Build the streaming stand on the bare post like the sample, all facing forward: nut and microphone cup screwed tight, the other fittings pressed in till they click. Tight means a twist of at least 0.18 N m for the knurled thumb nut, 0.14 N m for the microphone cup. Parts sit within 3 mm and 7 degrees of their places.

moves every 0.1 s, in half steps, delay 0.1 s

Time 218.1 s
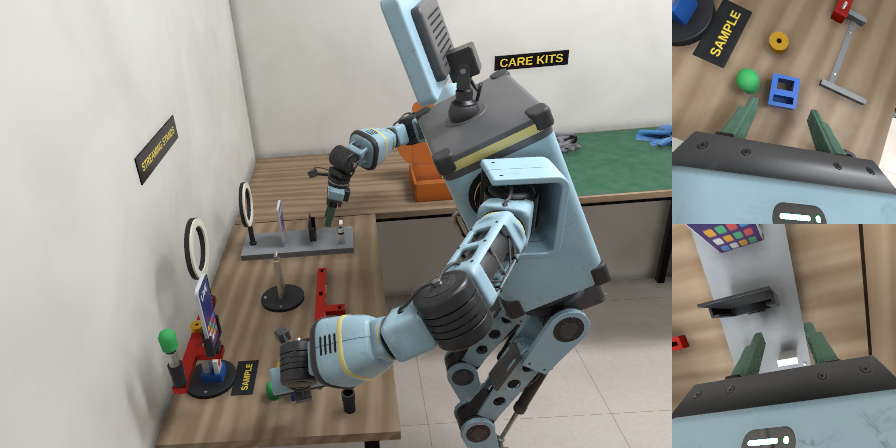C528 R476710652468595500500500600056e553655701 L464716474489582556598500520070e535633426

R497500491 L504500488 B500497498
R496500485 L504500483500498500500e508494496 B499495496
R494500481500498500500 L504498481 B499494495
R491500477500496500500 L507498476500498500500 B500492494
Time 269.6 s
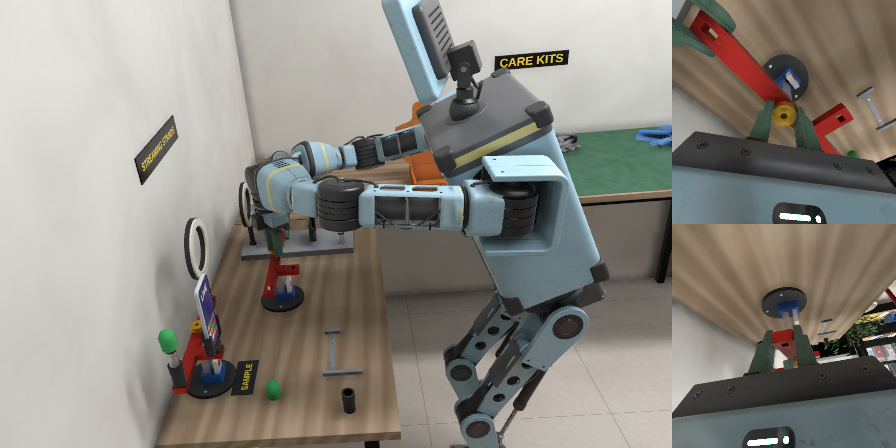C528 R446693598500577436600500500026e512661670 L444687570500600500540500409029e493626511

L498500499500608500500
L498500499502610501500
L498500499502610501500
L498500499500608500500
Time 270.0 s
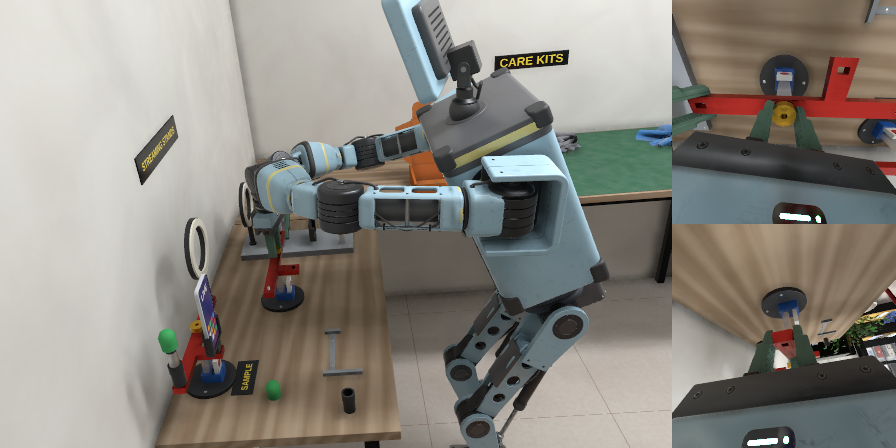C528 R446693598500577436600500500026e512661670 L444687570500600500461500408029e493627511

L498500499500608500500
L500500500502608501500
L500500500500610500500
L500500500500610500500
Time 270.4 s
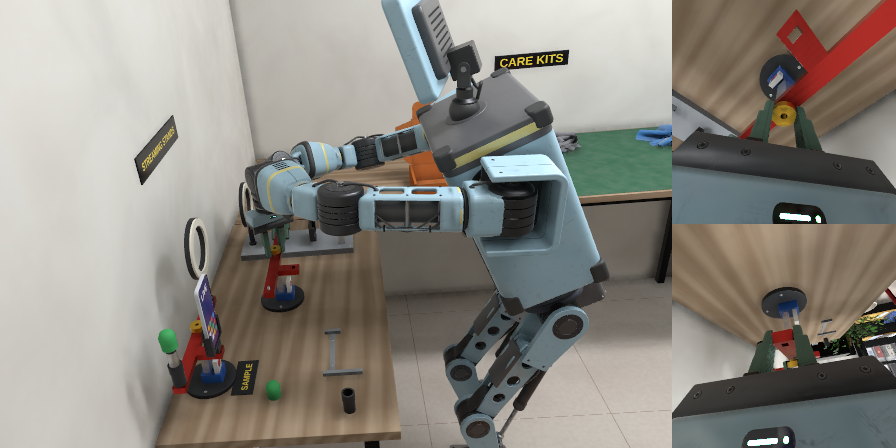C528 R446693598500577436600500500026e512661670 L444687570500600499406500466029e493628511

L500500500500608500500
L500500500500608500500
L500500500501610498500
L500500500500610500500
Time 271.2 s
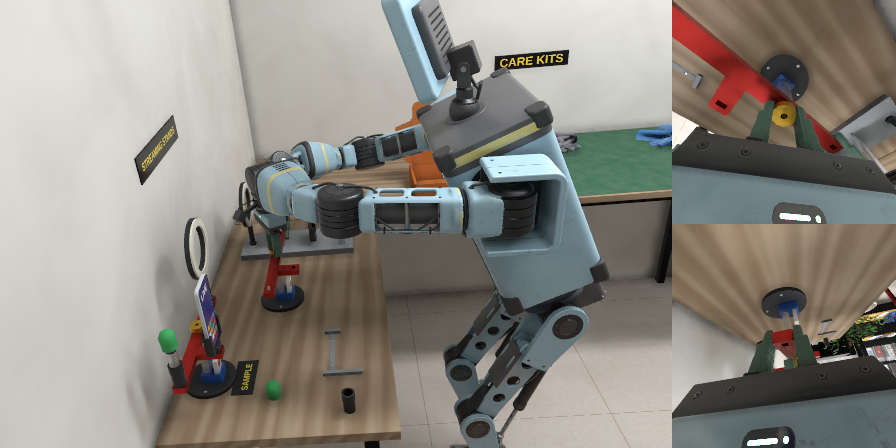C528 R446693598500577436600500500026e512661670 L444687570500600499472501596029e493629511

L500500500500610500500
L498500499500608500500
L498500499500600500500
L499500497500564500500
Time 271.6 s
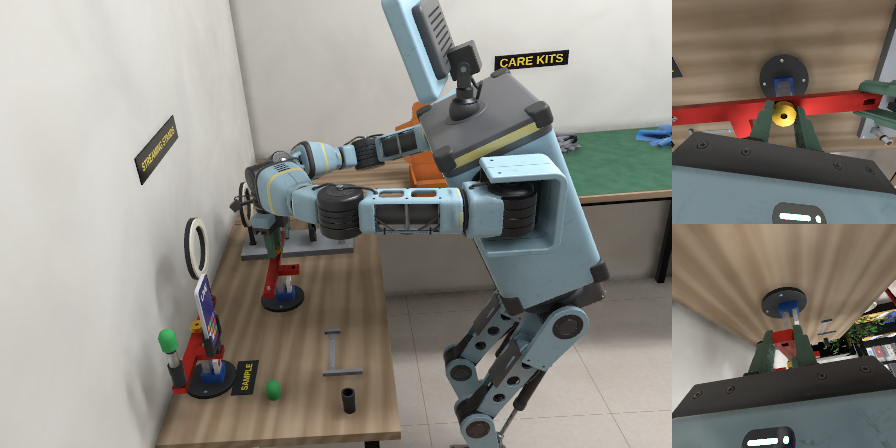C528 R446693598500577436600500500026e512661670 L444687570500600499549501587029e493630510

L499500497500524500500
hold
hold
L500500500500500500512
L500502500500492500500
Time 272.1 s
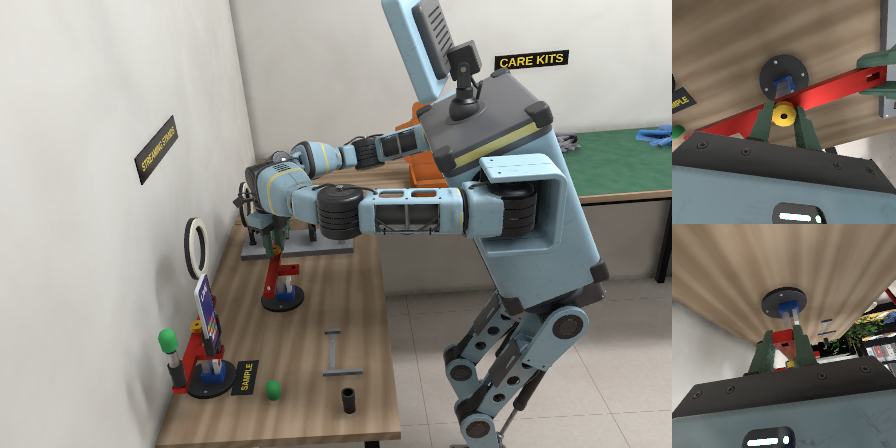C528 R446693598500577436600500500026e512661670 L444687570500600499558501581029e493630510

L500502500500454500500e499492504
L500502500500416500500
L500502500500398500500
L500500500500394500500
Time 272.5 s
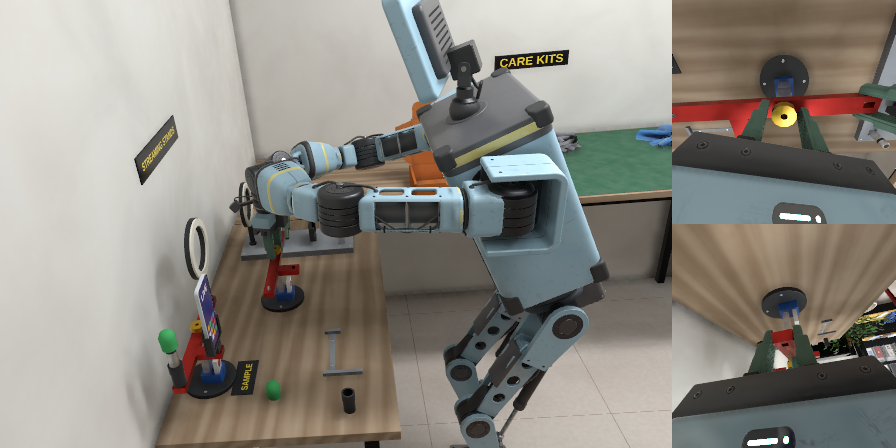C528 R446693598501577436600500500026e512661670 L444688570500600499510501600041e493629511

L500498500500394500500
L500500500500396500500
L500500500500396500500
L500500500500394500500
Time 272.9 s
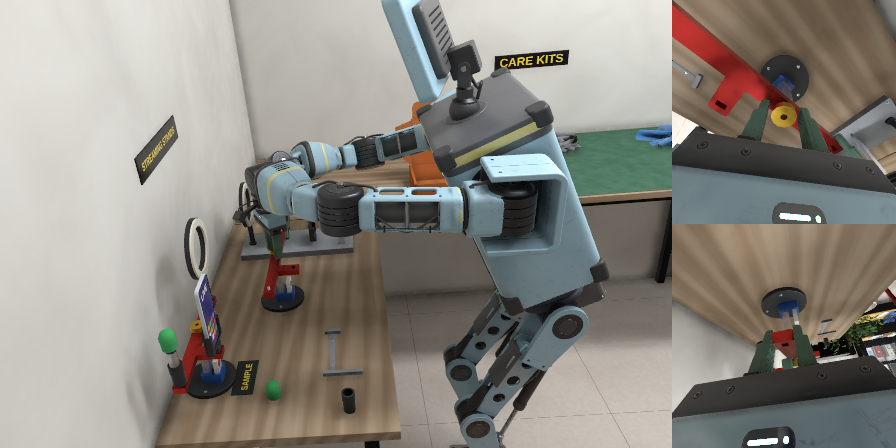C528 R446693598501577436600500500026e512661670 L444688570500600499444501583041e493628511

L500500500500394500500
L500500500500396500500
L500500500500396500500
L500500500500394500500
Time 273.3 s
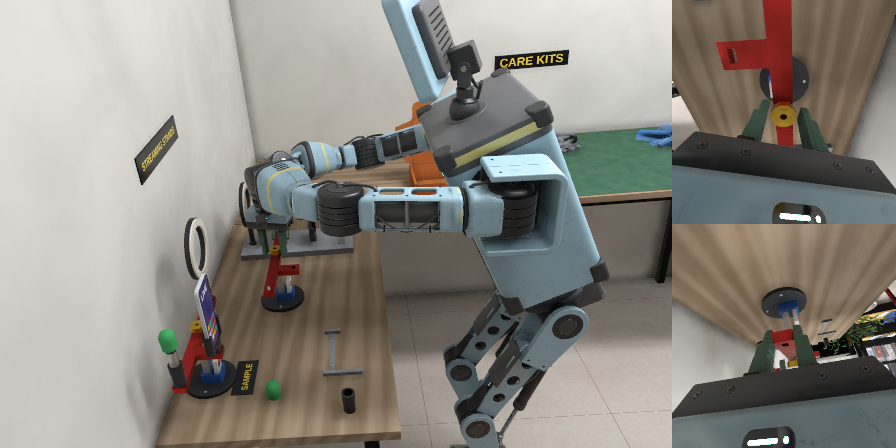C528 R446693598500577436600500500026e512661670 L444688570500600499400500508041e493628511

L500500500500394500500
L500500500500396500500
L500500500500396500500
L500498500500396500500
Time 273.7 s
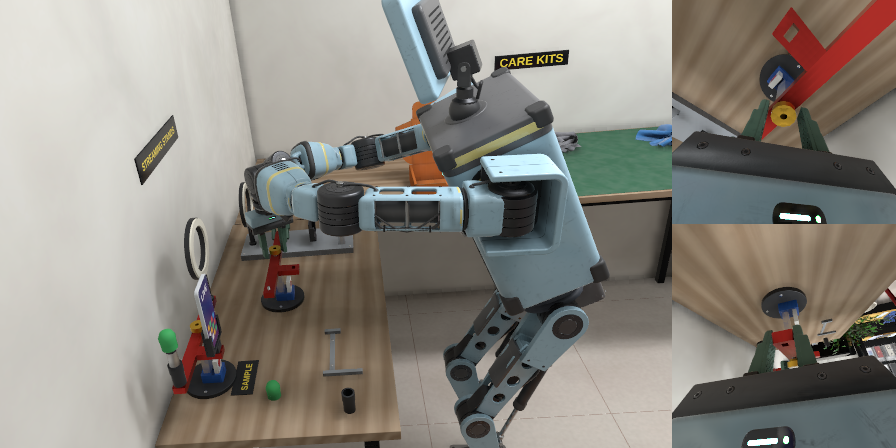C528 R446693598500577436600500500026e512661670 L444688570500600500424500435041e493628511

L500498500500394500500
L500500500500394500500
L500500500500396500500e500490500
L500500500500394500500
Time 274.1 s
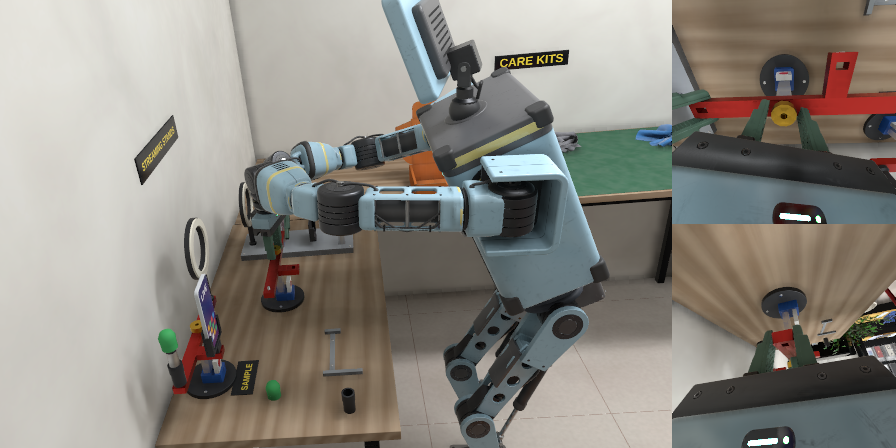C528 R446693598501577436600500500026e512661670 L444688570500600500493500400041e493627511

L500500500500394500500
L503500499500396500500
L501500498498396499500
L500500500498394499500
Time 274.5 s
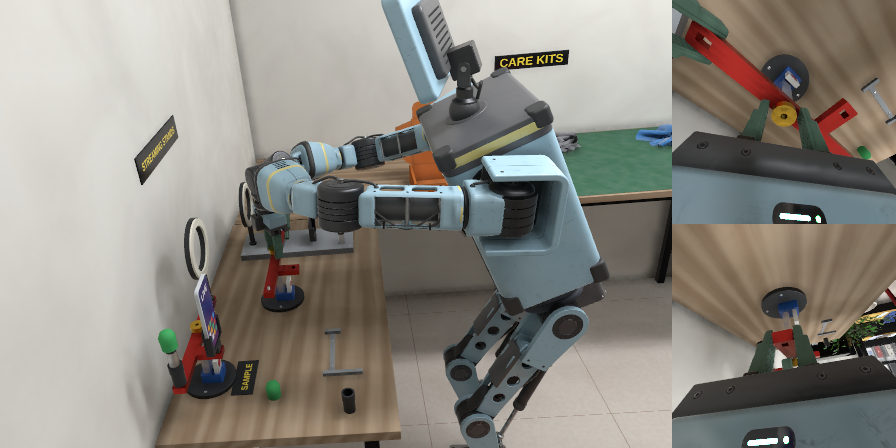C528 R446693598500577436600500500026e512661670 L444688570499600500566500425041e493626511

L499500502500394500500
L500500500500394500500
L500500500500394500500
L500500500500402500500
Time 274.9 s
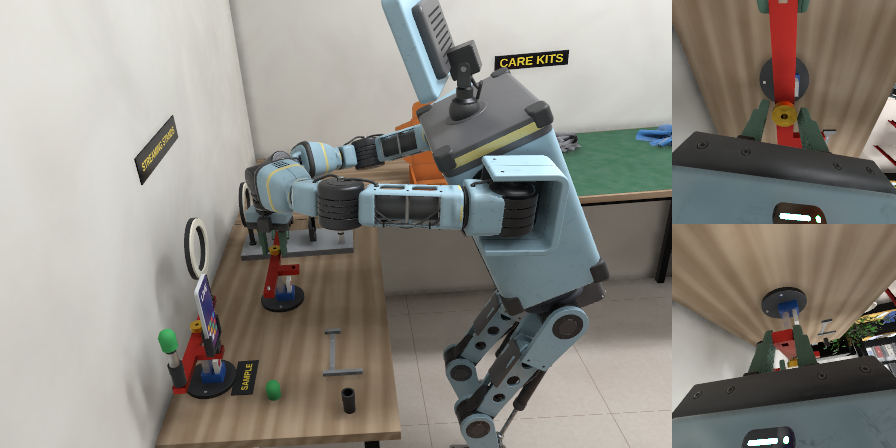C528 R446693598500577436600500500026e512661670 L444688570499600499600501495041e493625511

L500500500500440500500
L500500500500480500500
hold
L500500500500500500460
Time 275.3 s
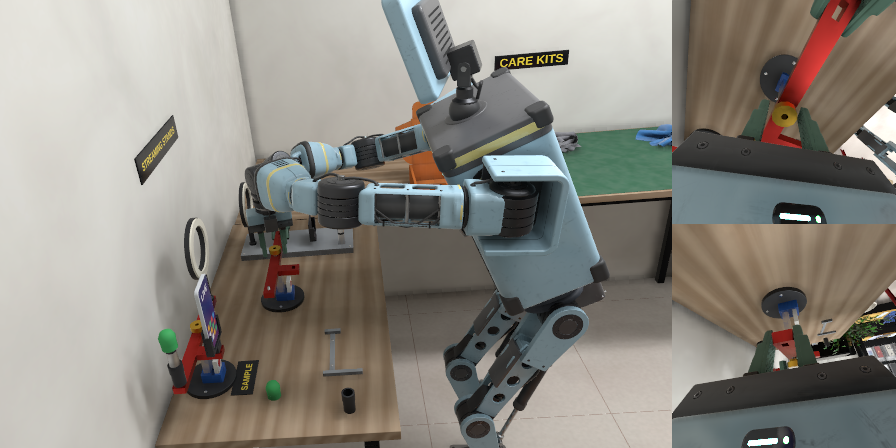C528 R446693598500577436600500500026e512661670 L444688570499600499598501522041e493625511

hold
hold
hold
L500500500500508500500
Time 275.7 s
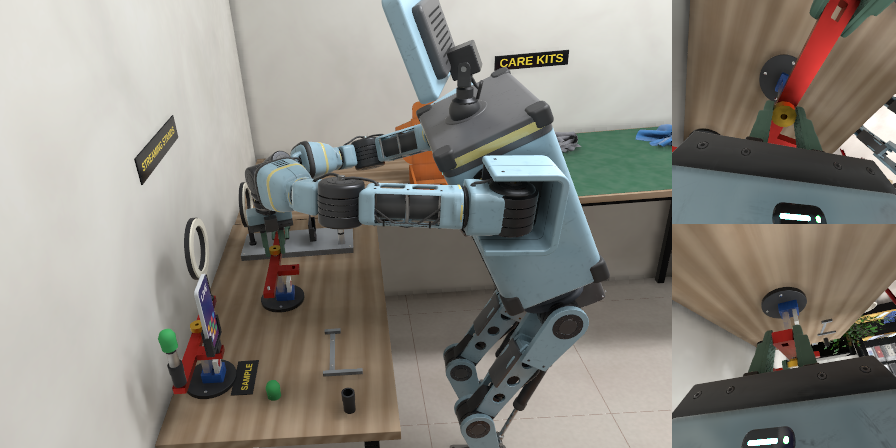C528 R446693598500577436600500500026e512661670 L444688570500600499598500522029e493625511

L498500499500544500500
L498500499500584500500
L498500499500602500500
L498500499500604500500
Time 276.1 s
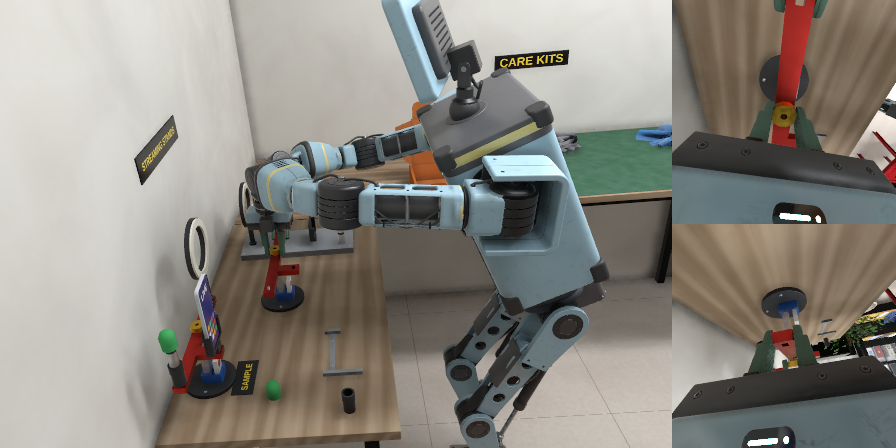C528 R446693598500577436600500500026e512661670 L444688570500600499595500470029e493626511

L498500499500604500500
L498500499500606500500
L498500499500606500500
L498500499500606500500
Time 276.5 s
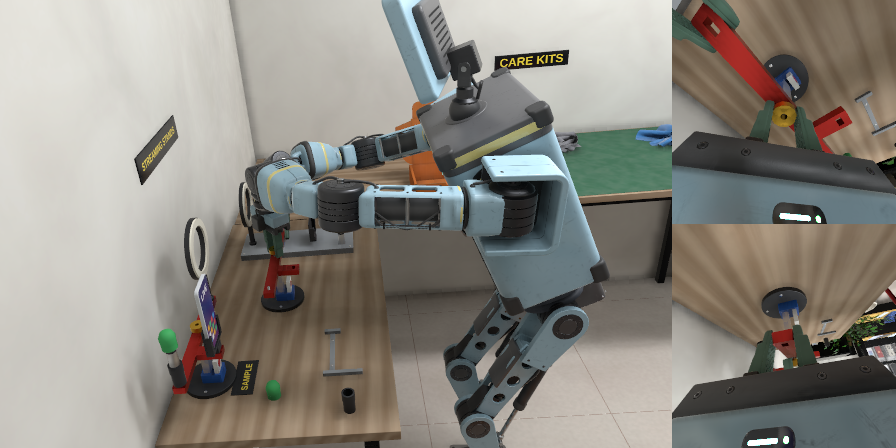C528 R446693598500577436600500500026e512661670 L444688570500600499546500411029e493627511

L498500499500606500500
L498500499500606500500
L500500500500604500500
L500500500500604500500
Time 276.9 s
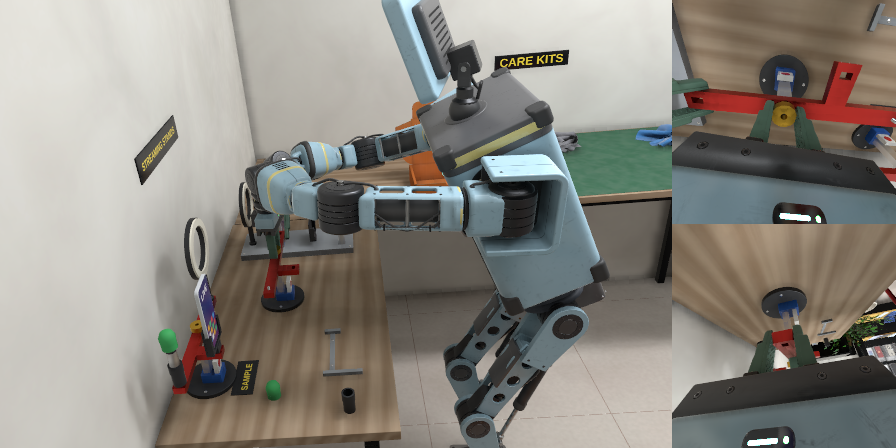C528 R446693598500577436600500500026e512661670 L444688570500600499478499402029e493627511

L500500500500606500500
L500498500500606500500
L500498500500606500500
L500498500500606500500
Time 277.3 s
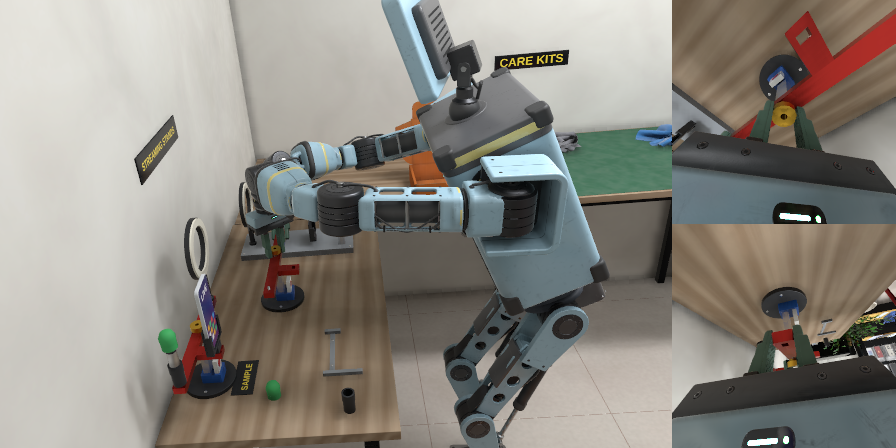C528 R446693598501577436600500500026e512661670 L444688570500600499410499456029e493628510

L500498500500606500500
L500498500500604500500
L500498500500604500500
L500498500500606500500
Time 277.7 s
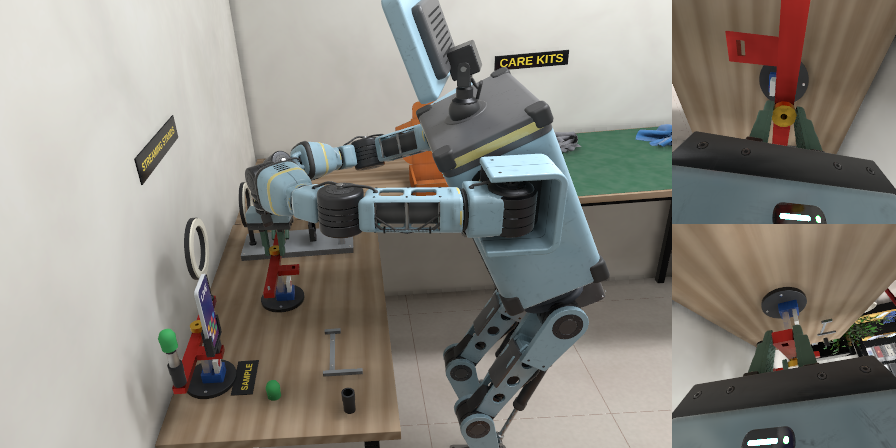C528 R446693598501577436600500500026e512661670 L444688570500600499405500532029e493629510

L500498500500606500500
L500498500500606500500
L500498500500606500500
L500498500500606500500
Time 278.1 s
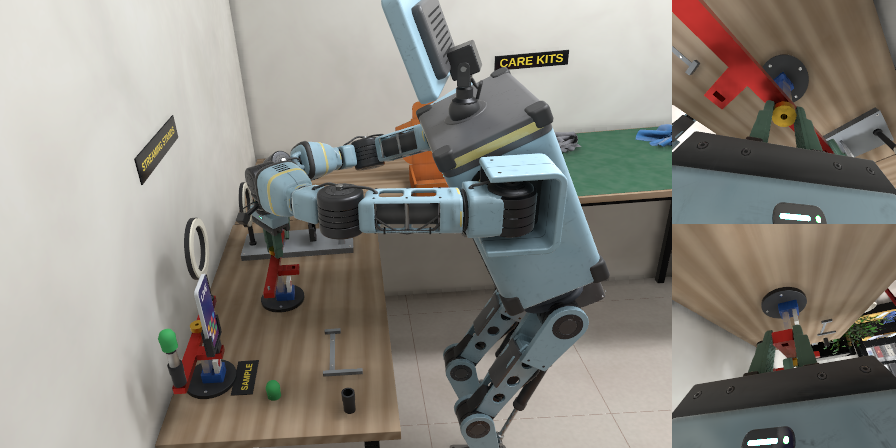C528 R446693598501577436600500500026e512661670 L444688570500600499457500591029e493629510

L500498500500604500500
L500498500500604500500
L500498500500606500500
L500498500500600500500
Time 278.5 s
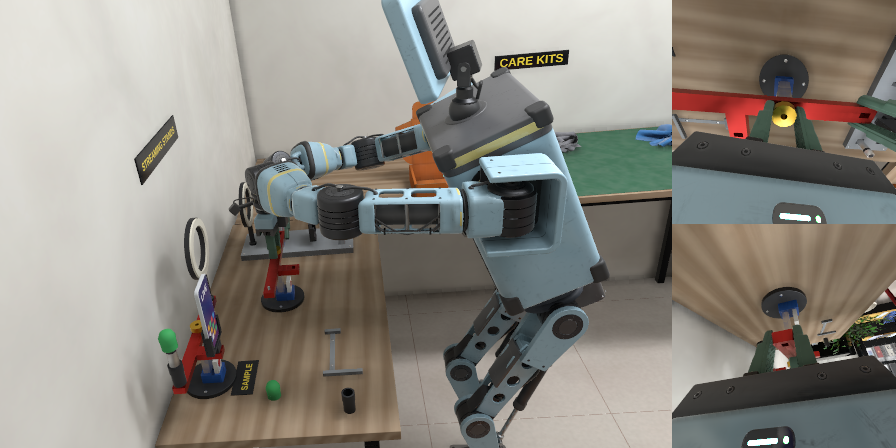C528 R446693598501577436600500500026e512661670 L444688570500600499534501594029e493630510

L500498500500562500500
hold
hold
L500498500500500500500
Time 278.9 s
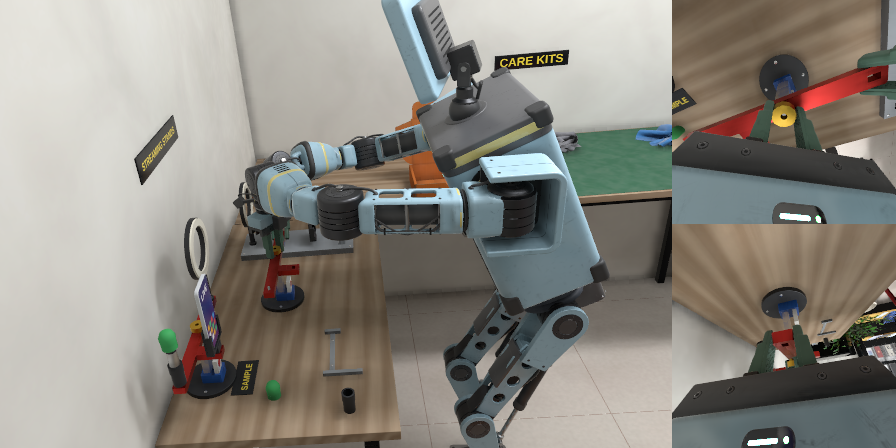C528 R446693598501577436600500500026e512661670 L444688570500600499558501581029e493630511

L500498500500500500512
hold
L500500500500492500500
L500502500500456500500e499492502
L500502500500418500500
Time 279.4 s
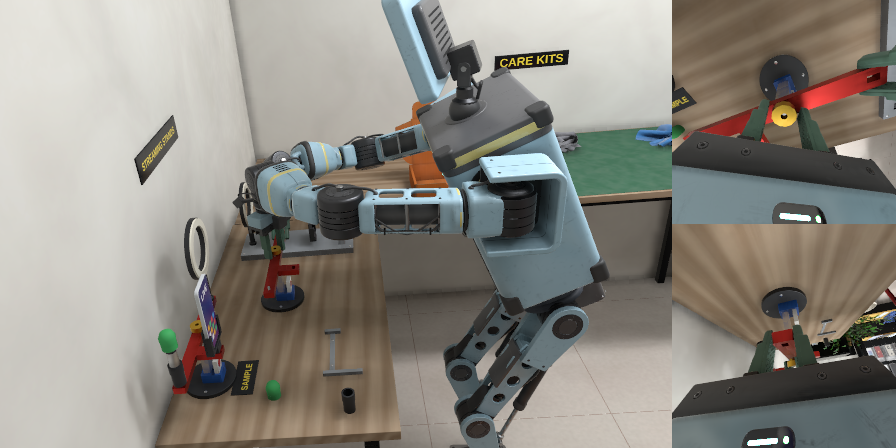C528 R446693598501577436600500500026e512661670 L444688570500600499553501585041e493629511

L500500500500400500500
L501500498500394500500
L501500498500394500500
L500500500500394500500
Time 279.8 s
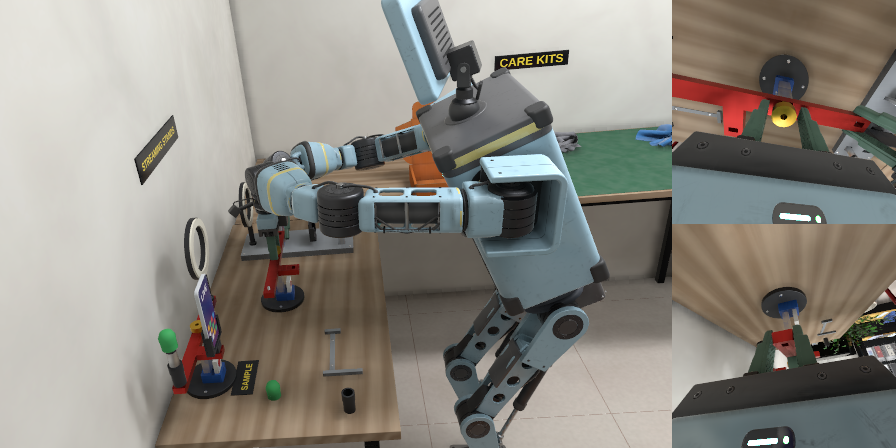C528 R446693598500577436600500500026e512662670 L444688570500600499491501600041e493629511

L500500500500396500500
L500500500500396500500
L500500500500394500500
L500500500500394500500
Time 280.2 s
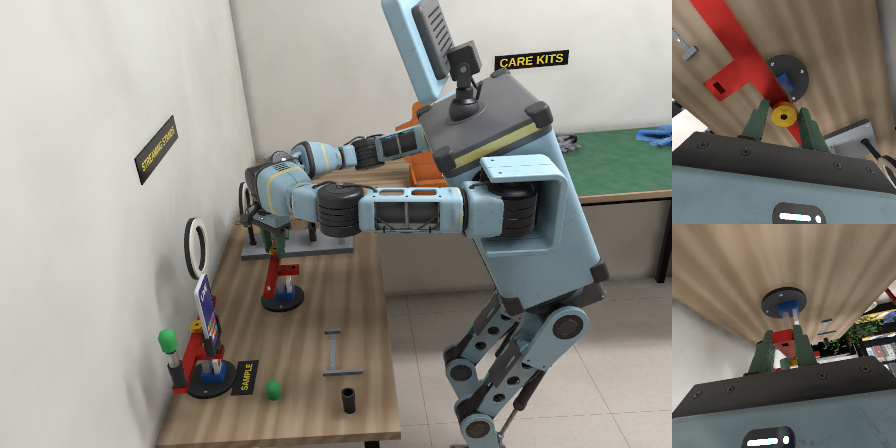C528 R446693598500577436600500500026e512662670 L444688570500600499417500555041e493628511

L500500500500396500500
L500500500500396500500
L500500500500394500500
L500498500500394500500
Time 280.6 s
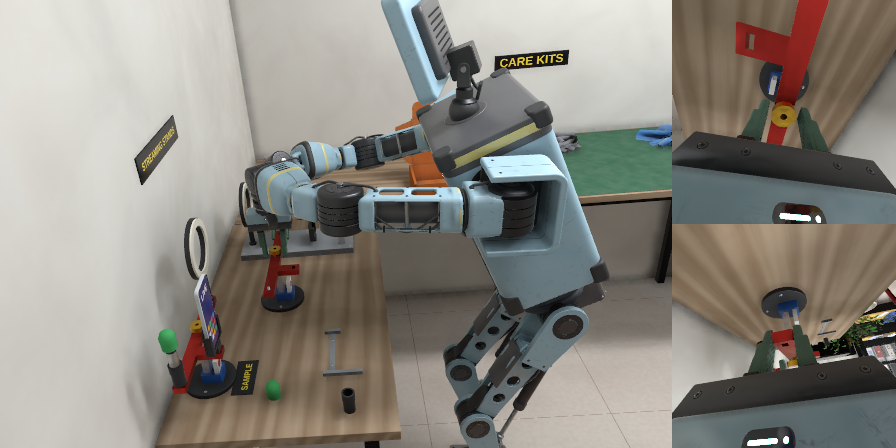C528 R446693598500577436600500500026e512662670 L444688570500600500402500480041e493628511

L500498500500396500500
L500500500500396500500
L500500500500394500500
L500500500500394500500
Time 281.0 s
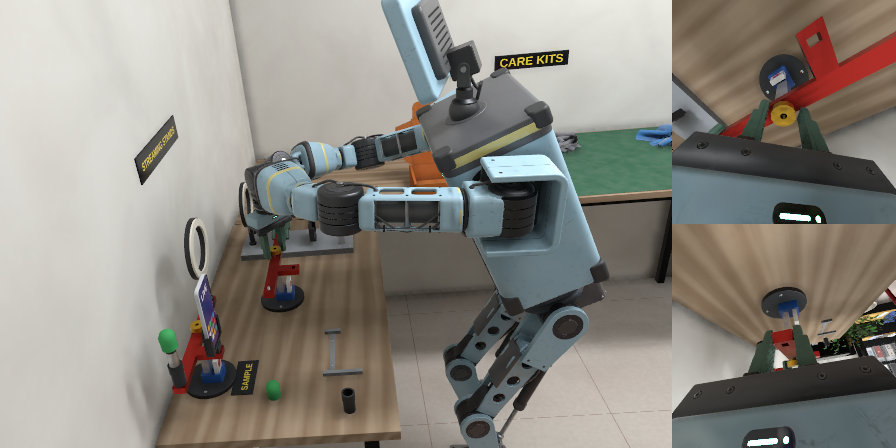C528 R446693598500577436600500500026e512662670 L444688570500600500446500416041e493628510

L500500500500396500500
L500500500500396500500e502490501
L500500500500394500500
L500500500500394500500
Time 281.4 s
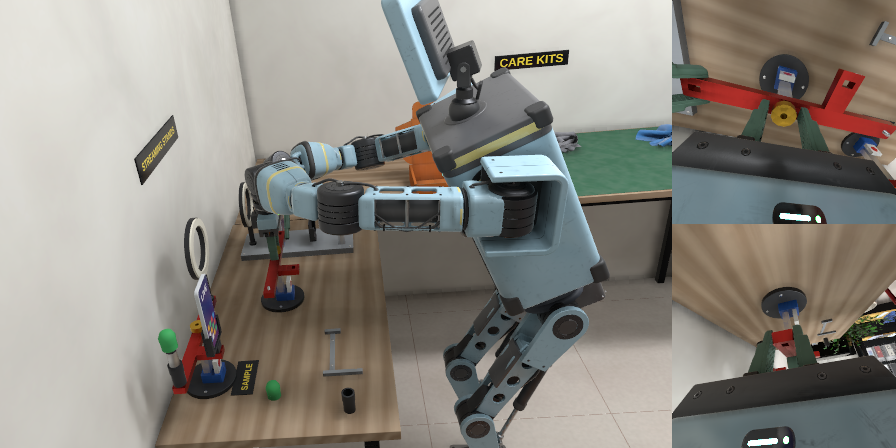C528 R446693598500577436600500500026e512661670 L444688570499600500522500402041e493626511

L502502501500396500500
L500500500500396500500
L500500500500394500500
L500500500500394500500
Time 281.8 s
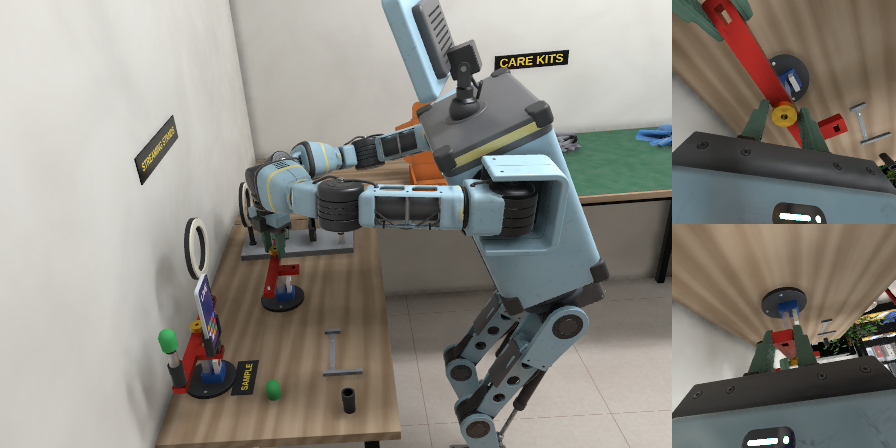C528 R446693598500577436600500500026e512661670 L444688570499600500585500447041e493626511

L500498500500396500500
L500498500500402500500
L500500500500438500500
hold
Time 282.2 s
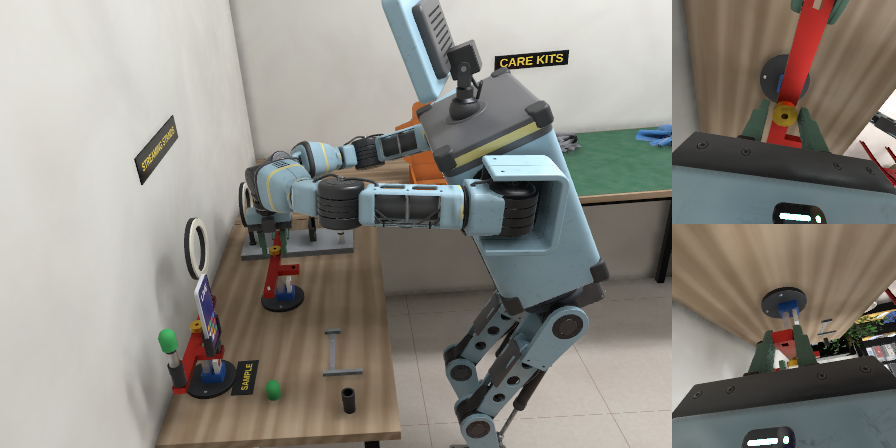C528 R446693598500577436600500500026e512661670 L444688570499600499598501518041e493625511

hold
L502500501500500500460
hold
hold
